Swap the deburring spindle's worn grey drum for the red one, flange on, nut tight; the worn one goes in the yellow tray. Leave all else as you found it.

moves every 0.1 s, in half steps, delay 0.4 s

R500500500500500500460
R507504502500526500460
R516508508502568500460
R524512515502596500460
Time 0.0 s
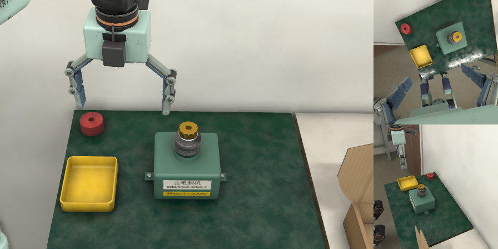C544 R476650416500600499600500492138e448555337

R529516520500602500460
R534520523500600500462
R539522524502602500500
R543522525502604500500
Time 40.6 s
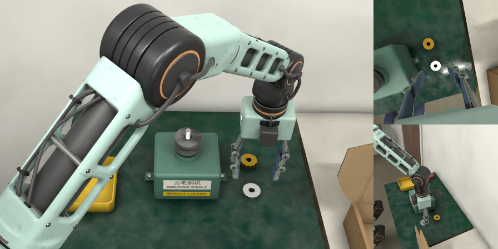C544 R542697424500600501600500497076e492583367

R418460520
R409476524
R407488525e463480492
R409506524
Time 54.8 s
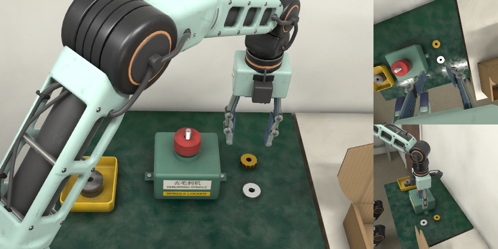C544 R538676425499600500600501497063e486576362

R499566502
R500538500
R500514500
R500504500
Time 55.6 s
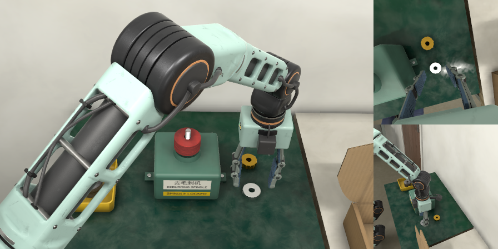C544 R543706424500600500600500497063e495587368

R500534500
R498534500
R500524500500500500463
R500514500
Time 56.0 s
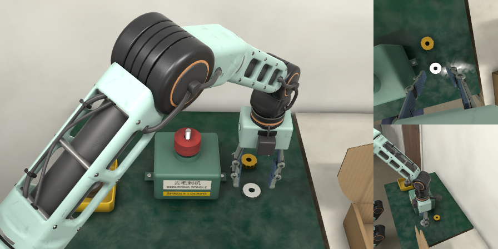C544 R543706424500600500600500497063e495587368

hold
R500500500
hold
hold
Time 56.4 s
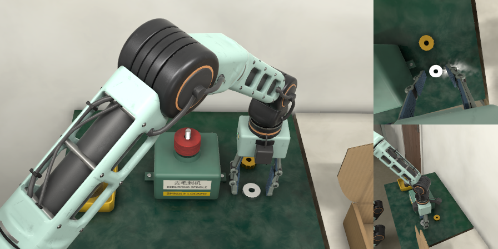C544 R542713424500600500600500497060e497591370

hold
hold
R500468500
R500434500
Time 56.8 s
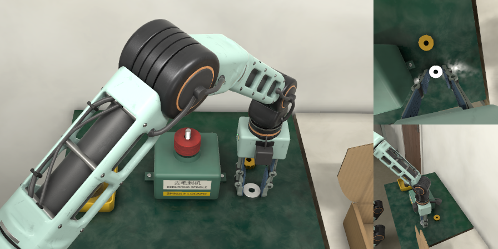C544 R542713424500600500600500497039e497591370

R500406498
R498396500
R492394502
R483396504
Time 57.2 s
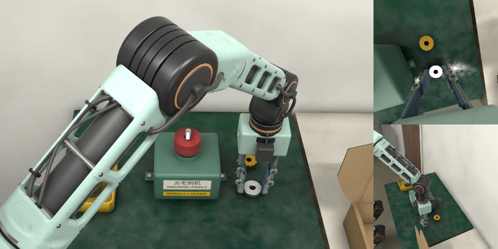C544 R543708424500600500600500497038e496590370

R464404511
R442418516
R418444520
R403468524
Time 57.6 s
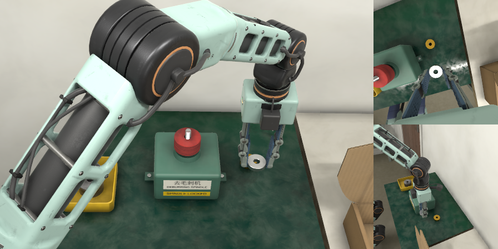C544 R541686425500600500600500497038e490580364

R397484527
R399492527
R420510519
R448526513500500502500
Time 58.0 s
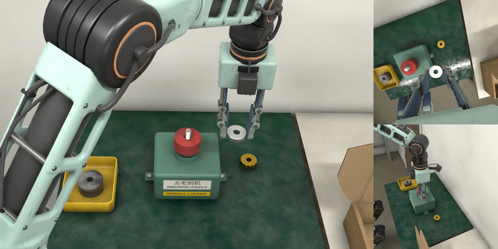C544 R527671428501600500600499497038e481572361

R475524508
R493510504
hold
hold
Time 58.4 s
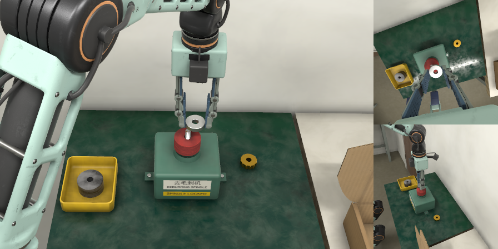C544 R508671433501600500600499497038e471567361

R500504498
R500508498
R500510500
R500510500
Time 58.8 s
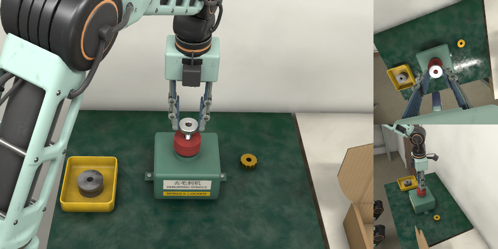C544 R506673434500600500600500497038e471568361

R500510500
R500510500
hold
R500502500
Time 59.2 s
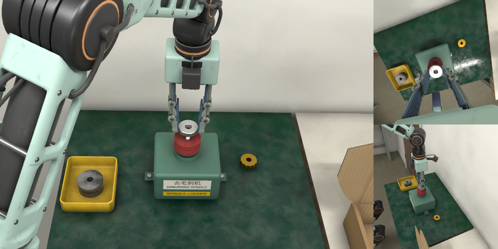C544 R506675434500600500600500497038e471568362

hold
hold
R500510500
R500520500
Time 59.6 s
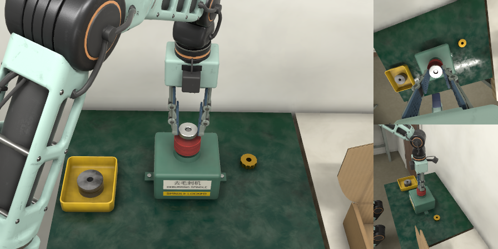C544 R506676434500600500600500497038e472568362

R500518500
R500508500500500500515
hold
R500502500
hold
